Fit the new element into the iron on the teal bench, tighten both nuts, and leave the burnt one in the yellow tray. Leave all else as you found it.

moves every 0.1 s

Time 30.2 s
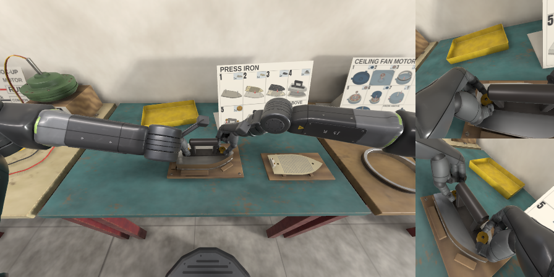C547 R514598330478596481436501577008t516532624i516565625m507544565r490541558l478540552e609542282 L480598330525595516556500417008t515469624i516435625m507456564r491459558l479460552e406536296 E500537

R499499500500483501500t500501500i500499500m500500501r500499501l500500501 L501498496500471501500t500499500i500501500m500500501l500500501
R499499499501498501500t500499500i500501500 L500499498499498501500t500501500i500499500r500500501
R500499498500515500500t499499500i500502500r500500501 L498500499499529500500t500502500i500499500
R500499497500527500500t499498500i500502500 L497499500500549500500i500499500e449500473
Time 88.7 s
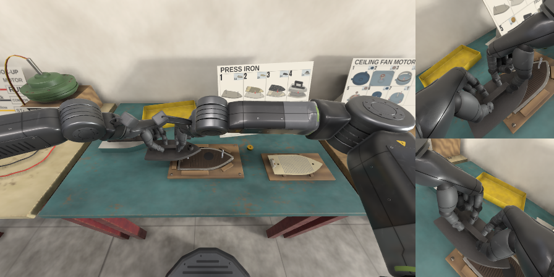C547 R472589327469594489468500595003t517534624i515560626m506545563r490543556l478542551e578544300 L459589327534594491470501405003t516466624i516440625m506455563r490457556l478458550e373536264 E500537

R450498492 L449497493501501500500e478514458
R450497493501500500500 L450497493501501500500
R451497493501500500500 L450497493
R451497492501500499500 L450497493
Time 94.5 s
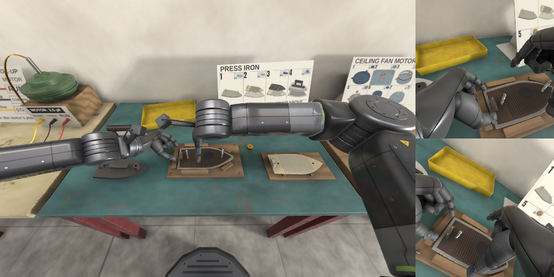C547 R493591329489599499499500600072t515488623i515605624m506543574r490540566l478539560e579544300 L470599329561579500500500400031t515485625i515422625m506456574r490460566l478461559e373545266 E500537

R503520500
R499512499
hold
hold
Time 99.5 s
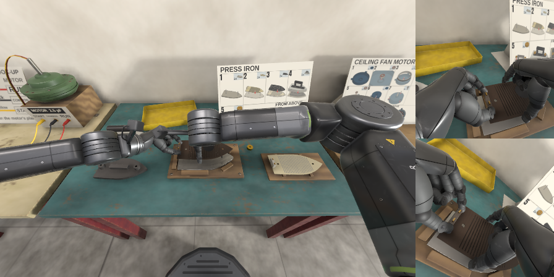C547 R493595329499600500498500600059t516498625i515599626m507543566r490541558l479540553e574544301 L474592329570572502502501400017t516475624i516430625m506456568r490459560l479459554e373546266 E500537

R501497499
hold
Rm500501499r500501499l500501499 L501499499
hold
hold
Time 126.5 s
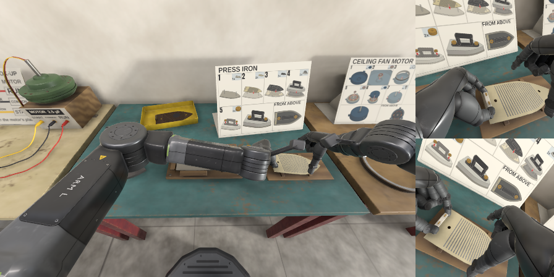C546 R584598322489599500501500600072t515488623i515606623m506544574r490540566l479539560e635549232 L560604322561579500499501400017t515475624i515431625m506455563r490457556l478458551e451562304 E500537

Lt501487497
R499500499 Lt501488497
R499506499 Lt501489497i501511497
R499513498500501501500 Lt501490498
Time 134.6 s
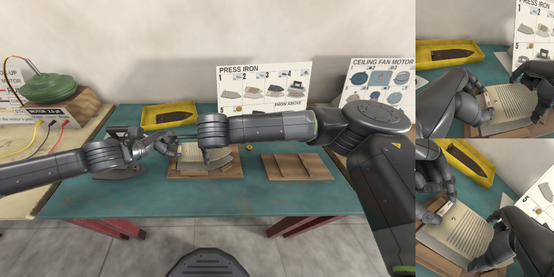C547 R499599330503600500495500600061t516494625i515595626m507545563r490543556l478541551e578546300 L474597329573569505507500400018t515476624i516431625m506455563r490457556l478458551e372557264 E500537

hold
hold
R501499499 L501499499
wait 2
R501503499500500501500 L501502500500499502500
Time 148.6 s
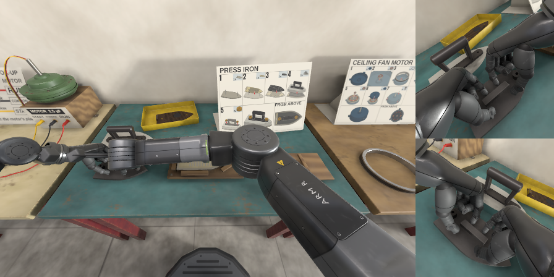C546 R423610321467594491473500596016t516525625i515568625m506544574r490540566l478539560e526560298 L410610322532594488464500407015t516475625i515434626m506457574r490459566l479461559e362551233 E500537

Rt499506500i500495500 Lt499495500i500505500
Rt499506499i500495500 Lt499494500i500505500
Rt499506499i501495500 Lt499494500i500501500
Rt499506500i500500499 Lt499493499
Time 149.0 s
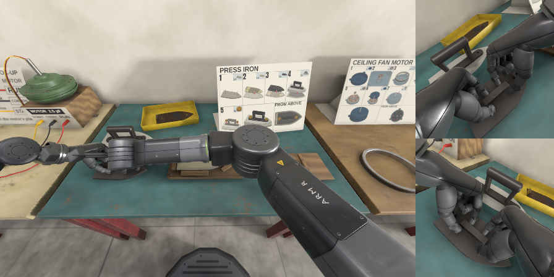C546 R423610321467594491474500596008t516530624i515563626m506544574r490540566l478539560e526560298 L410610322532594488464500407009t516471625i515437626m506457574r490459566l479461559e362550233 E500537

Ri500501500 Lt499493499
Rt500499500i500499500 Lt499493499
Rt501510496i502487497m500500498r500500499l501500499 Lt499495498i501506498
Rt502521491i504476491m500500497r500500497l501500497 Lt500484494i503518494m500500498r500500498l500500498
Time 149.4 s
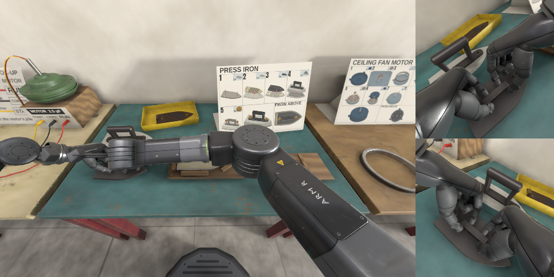C546 R423610321467594491474500596005t516533624i516562625m506544574r490540566l479539560e526560298 L410610322532594488464500407005t516467625i516437626m506457574r490459566l479461559e362550233 E500537

Rt503529487i506471486m500500497 Lt502474489i505528488m500500497r500500497
R501500498i505472487m500500497r500500497l501500497 Lt502470487i505530486m500500497l501500497
Rm500500497r500500497 Lm500500497r500500497
R501499498m500500497r500500497l500500498 L501499499i505528487m500500497r500500497l501500498
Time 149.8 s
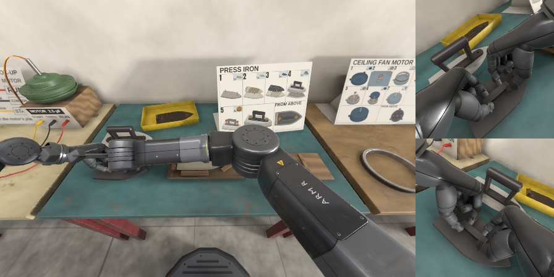C546 R424610321467594491474500597003t517534624i516560625m507544570r490540562l479539556e526560298 L410610322532594488465500407003t517466624i516440625m506457571r490459563l479461556e362550233 E500537

R500493498m500500497r500500497l500500498 L502493499m500500497l500500498
R500486498 L502486499t501471487m500500497r500500497l500500498
R500479498t501528488m500500497r500501497l500501498 L502479499
R501478498 L502477498m500500497r500499497l500499498
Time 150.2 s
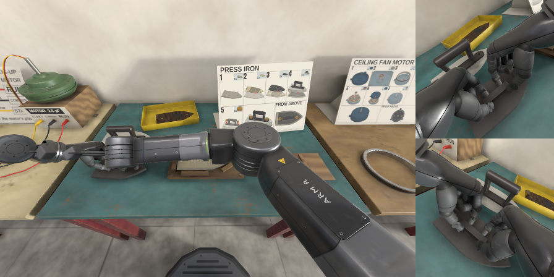C547 R424607321467594491474500597003t517534624i516560625m507544567r490540559l479540554e527558298 L411607321532594488465500406003t517466624i516440625m507456567r490460559l479461554e362550232 E500537

R501484499m500500497l500501498 L502482499
Rr499501498 Lm500500497r500499498l500499498
R501496500
hold
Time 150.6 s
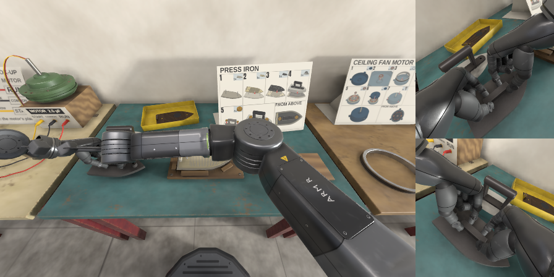C547 R424603321467594491474500597003t517534624i516560625m507544564r490542556l479541552e527556298 L410603321532594488465500406002t517465624i516440625m507456564r490459557l478459552e362550231 E500537

Rm500501499r500502499l500501499 Li505529486m500499499r500499499l500499499
R501492498 L501491498
R500482498501500500500 L501481498501500499500
R504470499501500499500 L505470499502500498500
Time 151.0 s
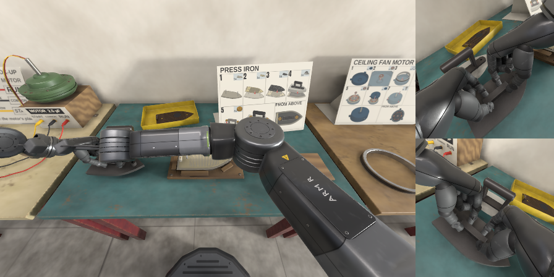C547 R424601321467594491474500597003t517535624i516560625m507545563r490543556l478542551e527554298 L411600321532594488465500406003t517465624i516440625m507455563r490458556l478458551e362550231 E500537

R511459499502499498500 L511461500502500498500
R523460501 L523462502501500498500
R536471504501499499500 L536471504
R546485506500498499500e540483510 L546484505500499500500
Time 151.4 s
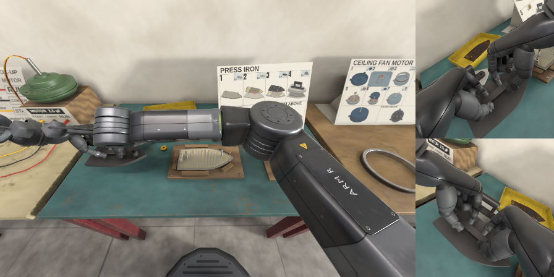C546 R432587322469595493474498596003t517535624i516561625m507545563r490543556l478542551e534546301 L419588322535593490465503406003t517465624i516440625m507455563r490458556l478458551e362549234 E500537

R549493506e546488509 L550492505
R550496506e547495507 L550496504e505494528
R550498505499498500500e548500504 L550498504500499499500
R550497506 L550496505
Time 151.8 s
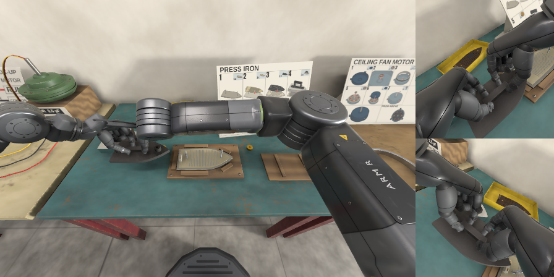C547 R452586324470595492472499596003t517535624i516560625m507545563r490543556l478542551e554543303 L438586324535593490467503406003t517465624i516440625m507455563r490458556l478458551e364547245 E500537

R550498505500498500500t501527488i505471486 L550497504500499500500
R550499505e548509496 L550498504501499500500
R549499506500498500500e548511493 L549497505501499500500
R549499506 L549497505500499500500
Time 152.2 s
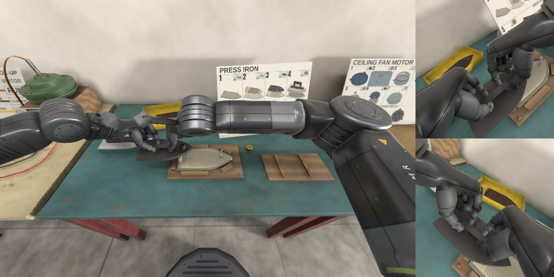C547 R471586326470595492470499595003t516535624i516560625m507545563r490543556l478542551e573546301 L458587326535593491468503405003t517465624i516440625m507455563r490458556l478458551e370544260 E500537

R549498506500498500500 L549497504500499500500
R550498505 L550497504
R550498505 L550497504501499500500
R546499505500498500500 L546498504e530495536
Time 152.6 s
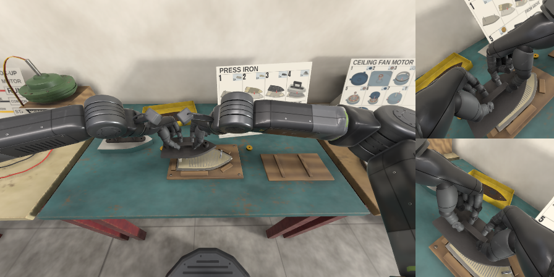C546 R491586328470595492469498595003t516535624i516560625m507545563r490543556l478542551e592547294 L478586328535593492470503405003t517465624i516440625m507455563r490458556l478458551e381543277 E500537

R539501504 L539500503500499499500e527496529
R528505503 L527503503e522501521
R515509501 L515508501e513504512
R506509500 L505508500
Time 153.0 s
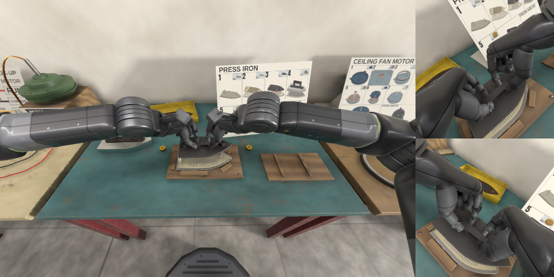C547 R503588330470595491467498595003t516535624i516560625m507545563r490543556l478542551e601549288 L490588329535593492471502404003t517465624i516440625m507455563r490458556l478458551e389542286 E500537

R501505499 L501504499501500500500
hold
hold
hold
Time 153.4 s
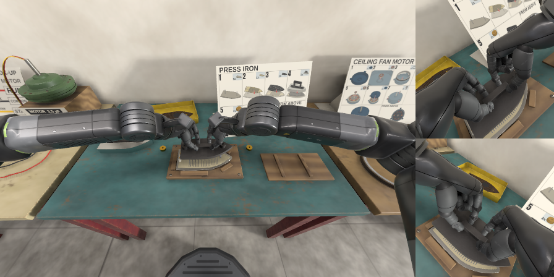C547 R503590330470595491467499594003t516535624i516560625m507545563r490543556l478542551e602550288 L490590329535593492471503404003t517465624i516440625m507455563r490458556l478458551e390543286 E500537

R499501499 L499500499500501500500
R498504499500501501500 L498503500500502500500
hold
hold
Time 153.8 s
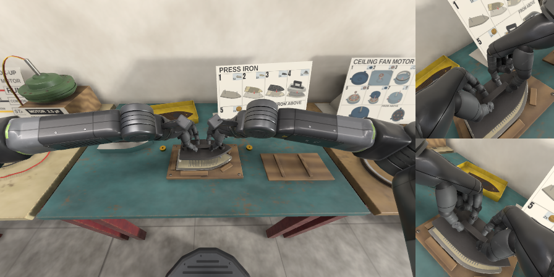C547 R503592330469595491468498595003t516535624i516560625m507545563r490543556l478542551e602551288 L490592329535593492470503405003t517465624i516440625m507455563r490458556l478458551e389544286 E500537

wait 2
R500498499
R500499499 L500499499
R500501499 L500501499
R500503499 L500503499
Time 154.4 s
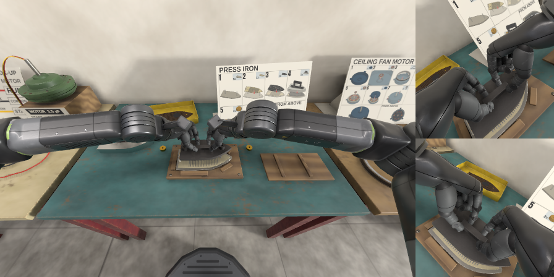C547 R503592330469595491468498595003t516535624i516560625m507545563r490543556l478542551e602551288 L490593329535593492470503405003t517465624i516440625m507455563r490458556l478458551e389544286 E500537

R500504499 L501503499
R500503499 L501501499
L501499499
hold
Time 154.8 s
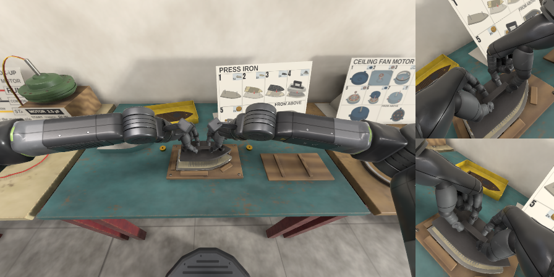C547 R503594330469595491468498595003t516535624i516560625m507545563r490543556l478542551e602552288 L490594329535593492470503405003t517465624i516440625m507455563r490458556l478458551e389545286 E500537

hold
hold
R500505498t501526489 L500504499
R500512498500500499500 L500512499
R500518498 L500518498
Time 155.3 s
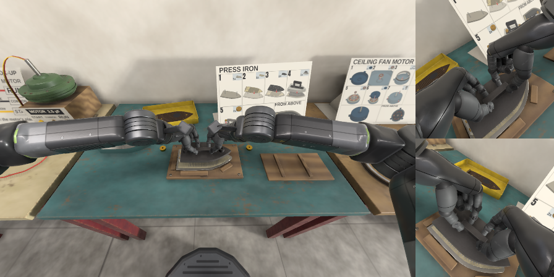C547 R503597330470595491469499595003t516535624i516560625m507545563r490543556l478542551e602554288 L490597330535593492470503405003t517465624i516440625m507455563r490458556l478458551e389547286 E500537

R500517499 L500517499
R500514499 L500514499
R500511498t500520492i504477490 L501511499501501500500t500478491i504522490r500499500
R500506498t500507498i501492498 L500506498t500492498i501508498r500499500
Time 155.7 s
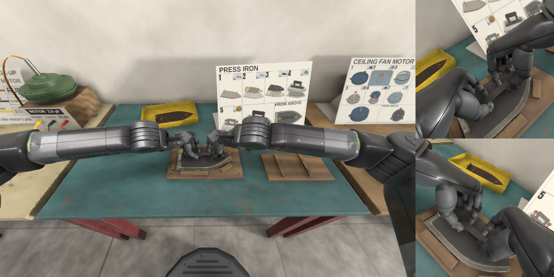C547 R503604330470595491469499595004t517534624i518561625m507545563r490543556l478542551e602557288 L490604329535593492470503405003t517466624i516440625m507455563r490458556l478458551e390551286 E500537

R499501498t499500500i498500500 Lt500501500i500499500r500501500
Rt498499500i496501500 Li500498500r500501500
Rt500499499i499501499 Lt500501500i500498500
Rt500498499i499502499 Lt500502500i500498500
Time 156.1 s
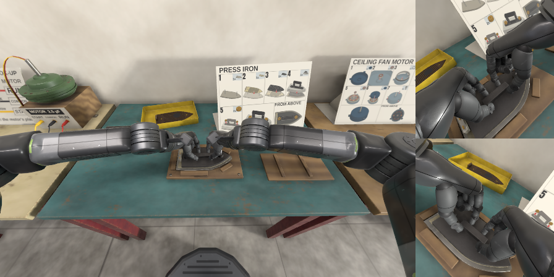C547 R503604330470595491469499595007t516532624i516563626m507545563r490543556l478542551e601558288 L490604330535593492469504405007t517468624i515437625m507455563r490458556l478458551e390552286 E500537

Rt500494500i500505500m500500502r500499501l500499501 Lt500506500i500495500m500500502r500500501l500501501
Rt499492501i499508500m500501504r500499502 Lt499511500i500492500r500502503
Rt499493501i500505500m500499505r500498506l501498505 Lt498511500i500495500m500501507r500501506l500501504
Rt499495501i500503500m500498508r500499504l501499504 Lt498510500m500500506
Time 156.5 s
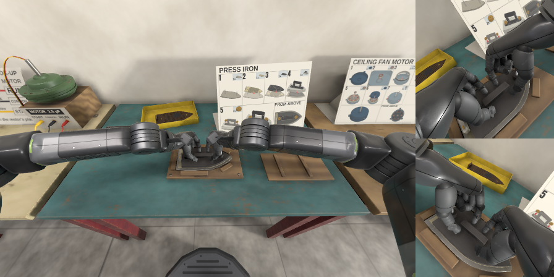C547 R503604330470595491468499595017t516526624i515570625m507545567r490542558l478540553e601558288 L490604330535593492469503405018t517476624i515430625m507456566r490460559l478460552e390552286 E500537

Rt499496500r500499507l501498504 Lt498507500m500500506r500500503l501501506
Rt499496500m500500502r500499505l501498503 Lt497505500m500500502r500500502
Rm499500502r500499503l501499503 Lt497503500m500500502r500500502l501501504
Rr500500502 Lt497502500m499500502r500500502
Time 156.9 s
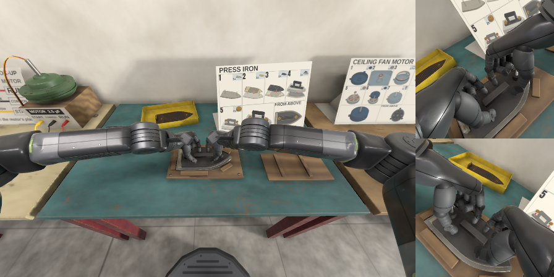C547 R503604330470595491468499595019t515523624i515571625m506543573r490540565l479538558e601558288 L490604330535593492469503405022t515480624i515430625m507456572r490459564l479461559e390552287 E500537

Rl500501501 Lt498501501r500500502
Rt499498501m500500501l500501501 L500500499t498500501m500500502r500500502
R500494499 L500494499e500494500
R500483499 L500485499t498499500e500489500
R507473502501502500500t499500500 L495472499t499498500e496484496
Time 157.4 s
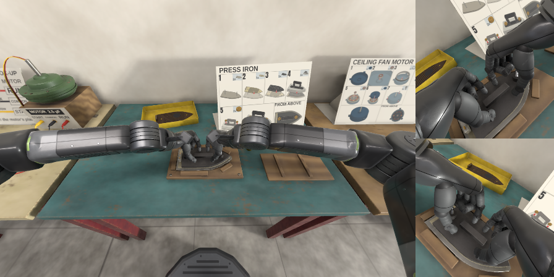C547 R503602330470595491469499595021t515521625i515571625m506543574r490541566l479539559e601557288 L490602330535593492469503405022t514480625i516430625m506456574r490460566l479461560e390550286 E500537

R521469506501504500500t500502500 L486462499t501497500e488481489
R535473511500507500500 L474460499e481479480
R546482515499509499500 L463464499
R551490517499510499500 L455471501500499500500t501505500i500494500
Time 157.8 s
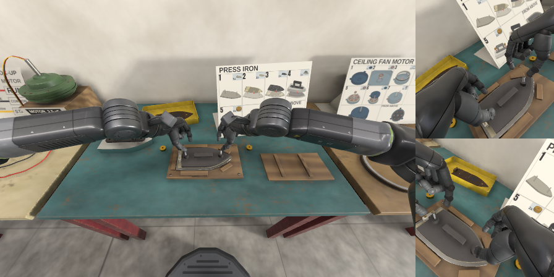C547 R515592334470595494477499597019t515523625i515571625m506543574r490541566l479539559e609551282 L480587330535593492469504405019t514477625i516430625m506456574r490460566l479461560e382542279 E500537

R552494518500510499500e525495476 L451477505500498501500t501509500i500491500
R551494518500511499500e522494477 L450483510500497504500
R549494517500510499500 L451489515500494508500
R543495514500509500500 L452494518500492510500
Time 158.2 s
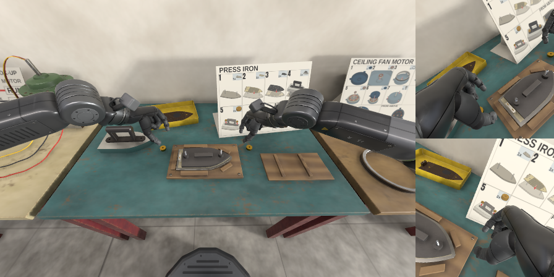C546 R536590341470595498492500600019t515523625i515571625m506543574r490541566l479539559e619549273 L460580334531595494474503404032t515485625i515421626m506456574r490460566l479461560e374541268 E500537

R533496511500507500500 L452497520500491511500
R520497506 L452498521501492511500
L452498521501492511500e498494495
R501499500 L452499521501491511500
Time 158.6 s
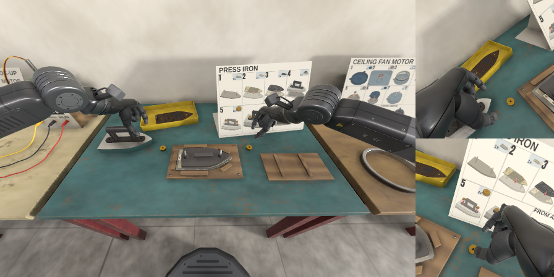C547 R546589345470595500498500600019t515523625i515571625m506543574r490541566l479539559e621549268 L439580343517599498485500401032t515486625i515421625m506456574r490460566l479461560e372540264 E500537

L452498521501491511500
L454500519501492510500
L458503516501493509500
L464506511500495507500
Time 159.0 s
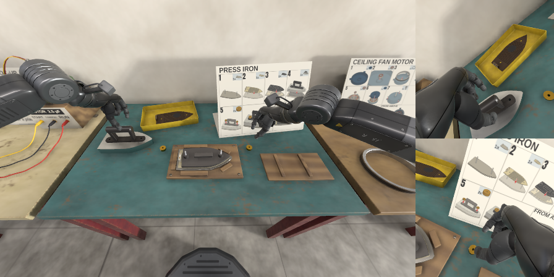C547 R546589345470595500498500600019t515523625i515571625m506543574r490541566l479539559e621549269 L420581352503600500497500400032t515486625i515421625m506456574r490460566l479461560e371540263 E500537

L474508506
R501499499500501500500 L484507502
hold
L499500499
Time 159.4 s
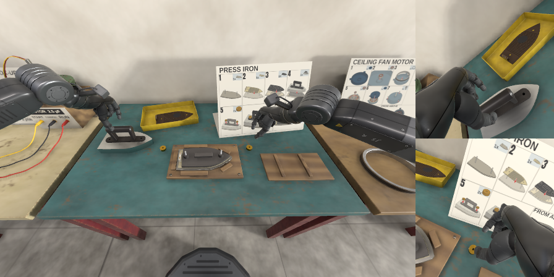C547 R546589345470595500499500600019t515523625i515571625m506543574r490541566l479539559e622549269 L412584354500600500498500400032t515486625i515421625m506456574r490460566l479461560e371541262 E500537

hold
R500499499
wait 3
R499498499 L500498498
hold
L500498499
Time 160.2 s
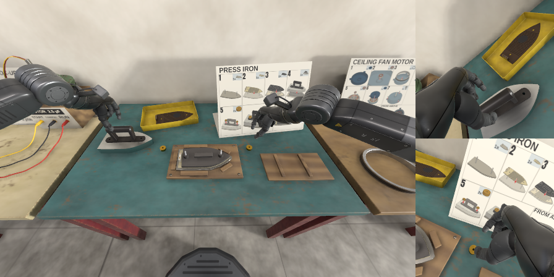C547 R546589345470595500499500600019t515523625i515571625m506543574r490541566l479539559e621549269 L412584354500600500499500400032t515486625i515421625m506456574r490460566l479461560e370541262 E500537

hold
hold
L500508499501498500500
L499517499501497500500
L499522499500497500500e499503499
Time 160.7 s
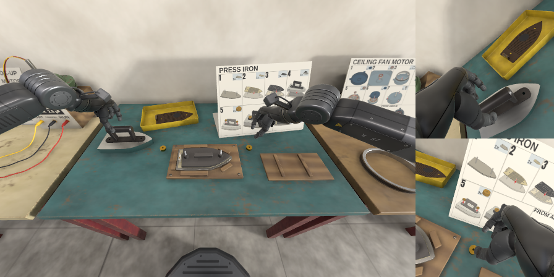C546 R546589345470595500499500600019t515523625i515571625m506543574r490541566l479539559e621549269 L412587354500600501501501400032t515486625i515421625m506456574r490460566l479461560e370542262 E500537

L500519499500498500500
L500510499
L500503499
hold
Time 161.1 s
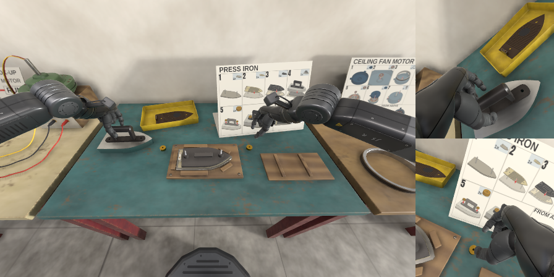C547 R546588344470595500499500600019t515523625i515571625m506543574r490541566l479539559e621549269 L412592354500600500503500400032t515486625i515421625m506456574r490460566l479461560e370543262 E500537

Lt500496500i500503500
Lt500493500i500505500
hold
Lt500495500i500505500
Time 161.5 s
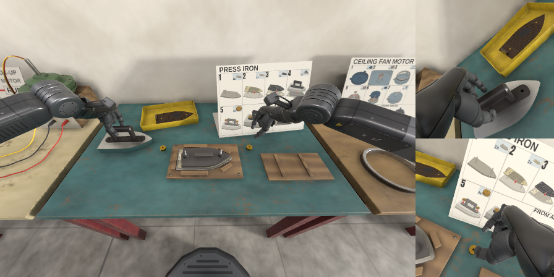C547 R546588344470595500499500600019t515523625i515571625m506543574r490541566l479539559e621549269 L412592354500600500503500400024t515479625i516426626m506456574r490460566l479461560e370543262 E500537

Lt500495500i500505500
Li500505500
Lt499495500i499505500
Lt499495500i499505500
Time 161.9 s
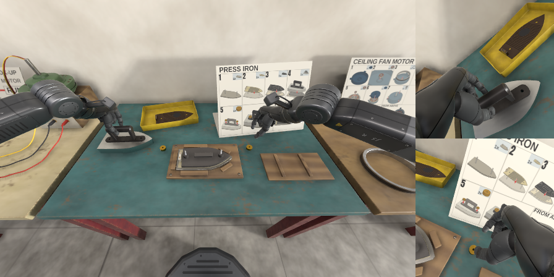C547 R546588344470595500499500600019t515523625i515571625m506543574r490541566l479539559e621549269 L412592354500600500503500400015t515474625i515432626m506456574r490460566l479461560e370543262 E500537

Lt500495500i500506500
Lt500495500i500506500
Lt501495498i501506498
Lt501490497i502511497m500500497r500500497l500500498
L500498499t501485495i502515495l501500497
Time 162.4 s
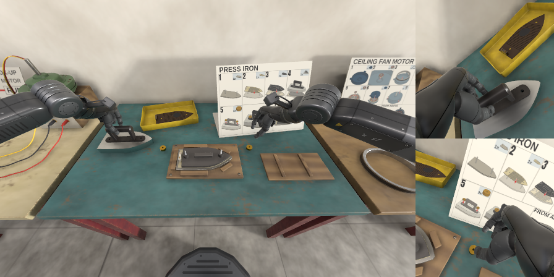C547 R546588344470595500499500600019t515523625i515571625m506543574r490541566l479539559e621549269 L412592354500600500503500400012t515472624i515435626m507456573r490459565l479461559e370543262 E500537

L501489499m500500497r500500497
L501480499t501485496m500500497r500500497l501499497
L501475499i502515496m500500497
L500477499m500500497r500500497l500500498
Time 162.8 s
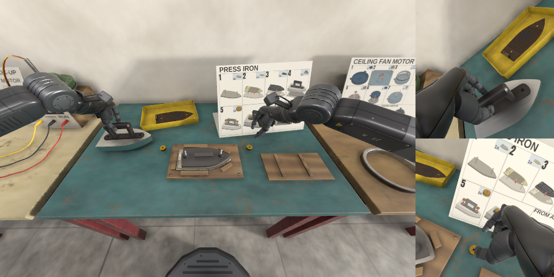C547 R546588344470595500499500600019t515523625i515571625m506543574r490541566l479539559e621549269 L412587354500600501503501400011t515471624i515435625m507456569r491460561l479460555e370541262 E500537

L500485499m500500497r499500497l500500498
L501493499
Lm500500497r500499497l500499498
hold
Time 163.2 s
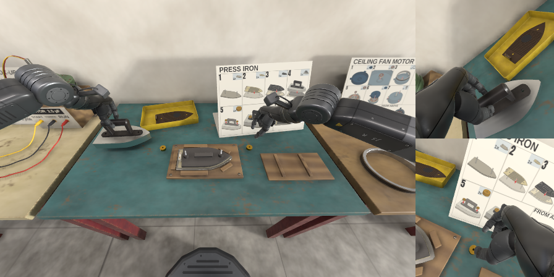C547 R546588344470595500499500600019t515523625i515571625m506543574r490541566l479539559e621549269 L412584354500600500503500400011t515471624i515435626m507456566r490459558l479460553e370540262 E500537

Lm500500497l500499498
L501492499
L503481499500500501500m500499499r499499499l500499499
L511471497500500502500
